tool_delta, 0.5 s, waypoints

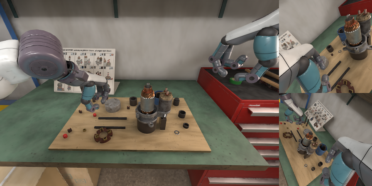R 248 140 309, 0 100 0, -52 0 86, 7, tips 24 39 134, 26 78 136, 9 54 93. L -156 293 386, 1 100 0, -35 1 -94, 7, tips 24 -39 134, 26 -78 135, 9 -54 92. Base. Camera 437, 0 52 86, 100 0 0

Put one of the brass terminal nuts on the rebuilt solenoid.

R500500500500500500500t500500500i500500500m500500500 L416537594500498478500t500501500i500499500m500500500 B500500500
